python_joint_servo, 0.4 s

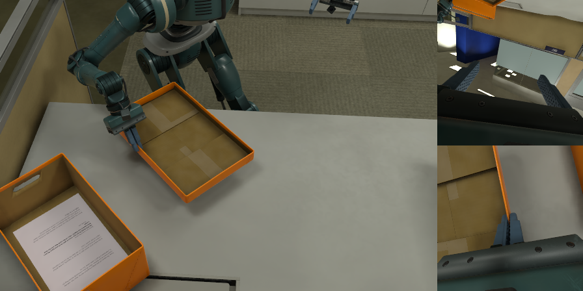R joints -33 38 51 129 -121 87 -4, 304 -481 98, 50 -2 -87, -3 -100 1, 3. L joints 10 72 -2 119 142 -41 121, 433 207 323, 41 -91 -7, 91 41 -1, 110. Torso joints 328. Camera 1139 -910 1193, -47 43 -77, 67 75 1
right.servo_j([-0.577, 0.662, 0.892, 2.250, -2.111, 1.527, -0.068])
right.gripper.move(0.003)
left.servo_j([0.175, 1.250, -0.039, 2.085, 2.475, -0.712, 2.104])
left.gripper.move(0.110)
torso.move(0.328)

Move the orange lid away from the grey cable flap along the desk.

right.servo_j([-0.334, 0.816, 0.479, 2.371, -2.283, 1.578, 0.359])
right.gripper.move(0.000)
left.servo_j([0.174, 1.249, -0.039, 2.085, 2.476, -0.713, 2.103])
